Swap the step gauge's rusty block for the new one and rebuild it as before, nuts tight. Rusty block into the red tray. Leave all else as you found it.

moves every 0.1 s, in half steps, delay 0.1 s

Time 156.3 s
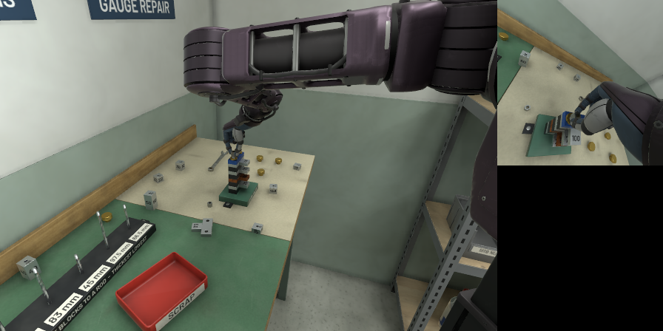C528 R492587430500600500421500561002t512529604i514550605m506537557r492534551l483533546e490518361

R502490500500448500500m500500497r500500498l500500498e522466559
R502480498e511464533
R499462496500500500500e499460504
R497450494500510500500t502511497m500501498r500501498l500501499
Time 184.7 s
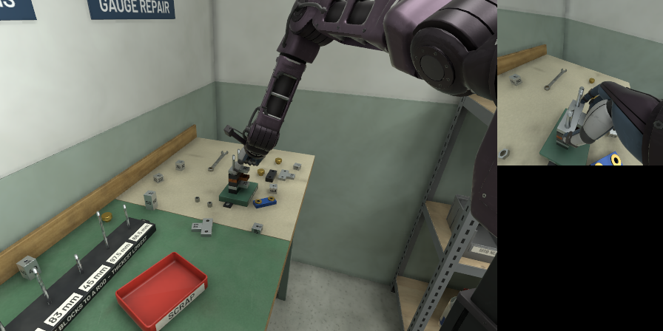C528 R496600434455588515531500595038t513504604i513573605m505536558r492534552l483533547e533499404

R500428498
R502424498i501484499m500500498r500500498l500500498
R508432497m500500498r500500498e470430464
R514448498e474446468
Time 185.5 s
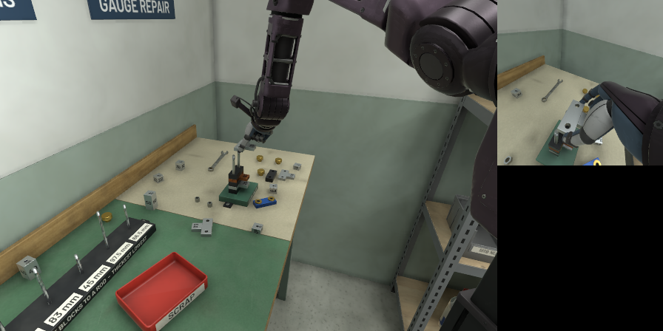C528 R504584434455588515531500595039t512504604i512573605m505537553r492535548l482534544e527482397

R607552495r499501499l500501499
R605558495
R592570495500500498500
R581582497
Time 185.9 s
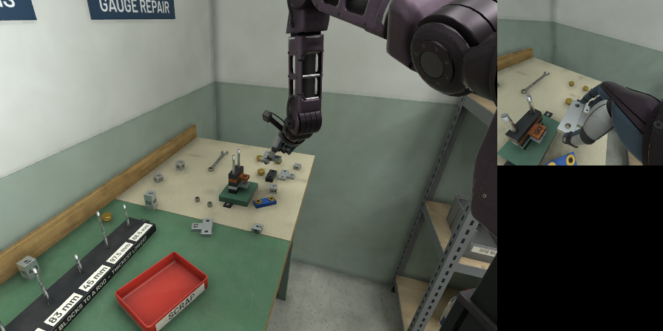C528 R523594433455588514531500595039t512504604i512573605m505537553r491535547l482535543e533493403

R556596497
R532606497
R512598496
R504578497
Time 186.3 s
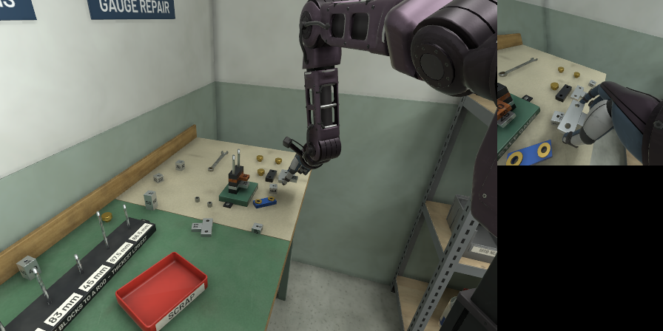C528 R533613433456588514531500595039t512504604i512573605m505537553r491535547l482535543e543512408

R499550496
R499530496
hold
R500504498
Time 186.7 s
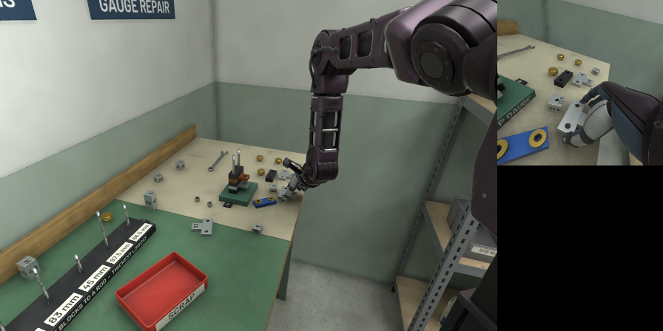C528 R533622433456588514531500595039t512504604i512573605m505537553r491535547l482535543e547519408

hold
hold
R500498498
hold
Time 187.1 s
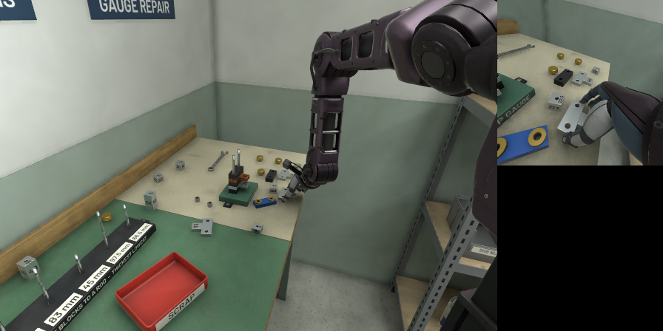C528 R533622433456588514531500595039t513504604i512573605m505537553r491535547l482535543e547519408

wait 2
R500500498t500512500i501488500
Rt500504500i500496500
Rt500499500i500501500
Rt500497500i500503500
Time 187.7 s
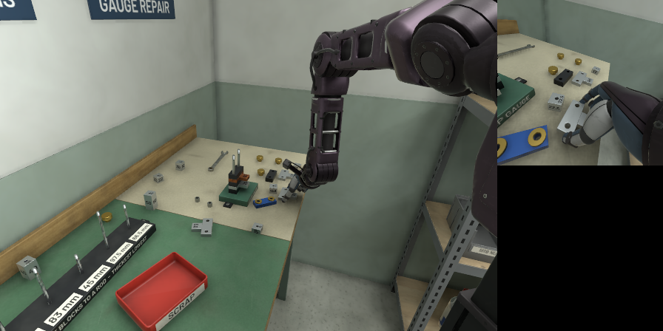C528 R533622433456588514531500595040t513503604i513574605m505537553r491535547l482535543e547519408

Rt500495500i500505500
Rt500492500i500509500m500499504r500500503l500500502
Ri500510499m500499506r500499503l500499502
Rt500497500i500506499m500499507r500499506l500498505
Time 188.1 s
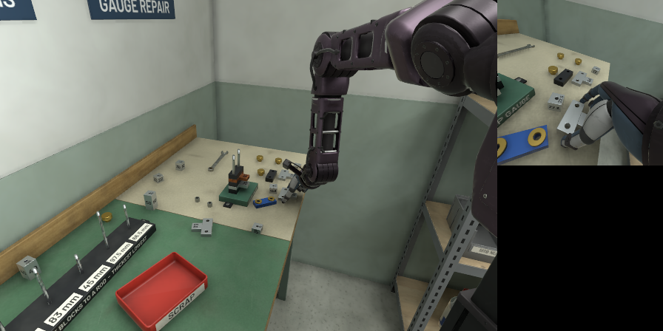C528 R533622433456588514531500595047t513498604i513579606m505537553r491535548l482535543e547519408

R498494498i500501500m500500505l500499503
R498476498i500498500m500500504r500499504
R496454499l501500501
R481438495r500500502l501500501
